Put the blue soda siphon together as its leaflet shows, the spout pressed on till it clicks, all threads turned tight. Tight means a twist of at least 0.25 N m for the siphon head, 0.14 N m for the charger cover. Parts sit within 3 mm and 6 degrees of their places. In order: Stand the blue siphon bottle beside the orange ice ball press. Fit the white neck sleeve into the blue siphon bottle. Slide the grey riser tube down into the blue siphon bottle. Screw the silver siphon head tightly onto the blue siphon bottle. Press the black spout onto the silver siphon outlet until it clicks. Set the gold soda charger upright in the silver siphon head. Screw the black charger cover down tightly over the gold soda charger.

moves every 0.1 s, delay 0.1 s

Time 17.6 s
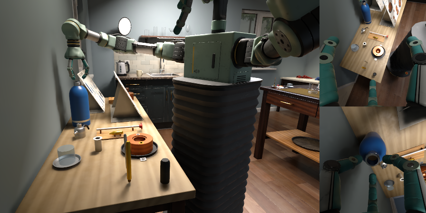C515 R384530506500600501580500440048t500467646i528516646m472516646e437486550 L499468395452568556553472580142t500582647i571459647m429459647e568485354

R502521500i502501501m498501501
R502514500
hold
hold
hold
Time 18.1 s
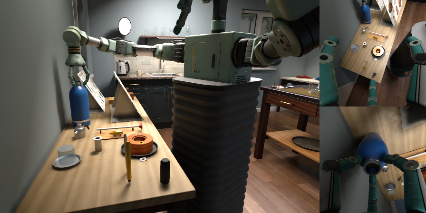C515 R384537506500600500580500441050t500466646i529516647m471516647e437491551 L499468395452568556553472580142t500582647i571459647m429459647e568485354

Rt500503501i496498500m504498500
Rt500511501i495497500m505497500
Rt500511500i495497500m505497500
Rt500506500i495497500m505497500
Rt500501500i495497500m505497500
R502498500t500507497i492496497m508496497
